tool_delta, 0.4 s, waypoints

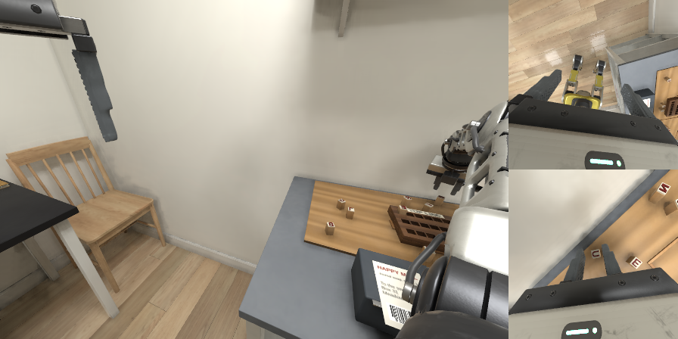R 642 321 525, 40 86 31, 61 0 -79, 32. L -191 40 141, 0 100 0, 78 0 62, 110. Base. Camera 396, 0 43 90, 100 0 0

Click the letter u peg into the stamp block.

R483500525499500502500 L500500500
